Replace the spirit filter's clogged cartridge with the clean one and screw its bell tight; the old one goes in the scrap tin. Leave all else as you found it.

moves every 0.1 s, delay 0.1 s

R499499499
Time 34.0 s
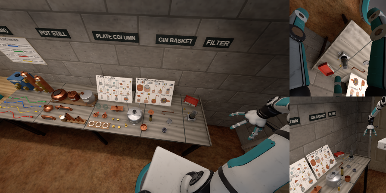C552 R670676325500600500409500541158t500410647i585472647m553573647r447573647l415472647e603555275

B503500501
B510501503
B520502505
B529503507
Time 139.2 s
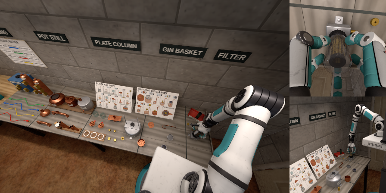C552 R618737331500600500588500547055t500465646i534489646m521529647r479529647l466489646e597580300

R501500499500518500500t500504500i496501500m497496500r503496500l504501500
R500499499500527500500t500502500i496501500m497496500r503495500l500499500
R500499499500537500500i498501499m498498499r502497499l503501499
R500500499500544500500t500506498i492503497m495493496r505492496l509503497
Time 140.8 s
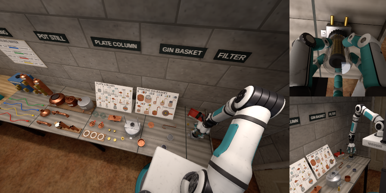C552 R618738331500600500545500411046t500469646i529489646m519524646r484526646l470492646e597580300

R500499499500517500500
R500499500500516500500
R500498500500513500500i488508494m487490493r505484493l514501494
R500498499501509500500i488510494m486491493r503483493l515499494
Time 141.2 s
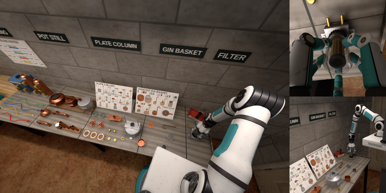C552 R618738331500600500523500403046t500469646i529488646m520523646r485526646l470493646e597580300

R500499499501507500500i489512494m484492493l515497494
R500499499500500500500
Ri490513494m483494493r502482493l516495494
hold
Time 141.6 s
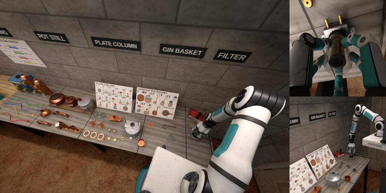C552 R618738331500600500517500402046t500469646i528487646m521522646r485527646l470493645e597580300

Ri490514494m483493493
hold
Rt500509497i490512495m485493494r504483493l515497495
Rt500504499i495505498m493496498r502492498l507499498
Rt500499500i500499500m500499500r500499500l501500500
Rm500501500r499500500l499500500
R500499499i501501500r499500500
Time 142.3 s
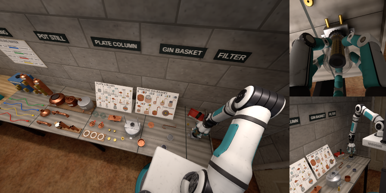C552 R618738331500600500518500402048t500468646i529487646m522523646r484527647l469493646e597580300

R500496499t500499500i501501500m499501500r499500500l499499500
R500491499i502501500m500502500r499501500
R500482499t500494500i506499500m503506500r496504500l495497500
R500471499t500491500i509499500m505510499r493507499l492496500
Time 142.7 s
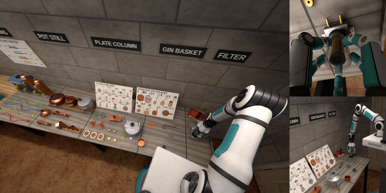C552 R618735331500600500517500401051t500466646i531487646m522525647r482528647l468492646e596579299

R499459497t500488500i512498500m505511499r491509499l489495500
R496451494t500488500i512498500m505511500r491509500l488495500
R491452487i510498500m504508500r493507500l491496500
R485460477t500495500
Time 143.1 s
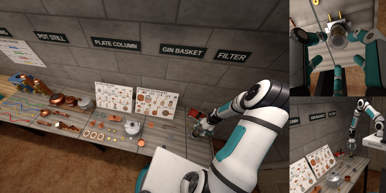C552 R617717329500600501517501401077t500453646i543485646m528537646r473538646l456487646e591566292

R482471471m502503500
R481481471
R483489475
R487492480
